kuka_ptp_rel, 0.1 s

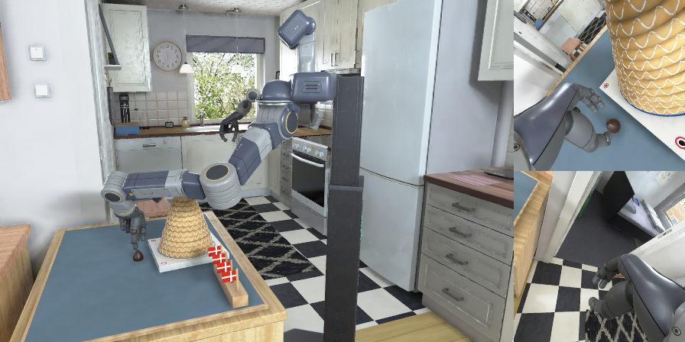R joints 86 80 -69 102 84 -75 1, 458 -385 291, 1 0 -100, 98 20 1, 23, tips 15 28 124, 24 66 125, 6 65 125, -10 40 66, -22 39 60. L joints 68 63 -83 63 100 -76 -81, 491 362 73, 0 0 -100, -35 94 0, 43, tips 15 -18 124, 24 -75 125, 6 -76 125, -10 -40 66, -21 -39 60. Torso joints 639. Base. Camera -175 1310 547, 27 -94 -22, -96 -28 -1

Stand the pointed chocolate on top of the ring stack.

R: GRIP(22.8)
L: PTP_REL {A1 -0.11, A2 0.00, A3 0.05, A4 -0.26, A5 0.03, A6 -0.02, A7 -0.16}
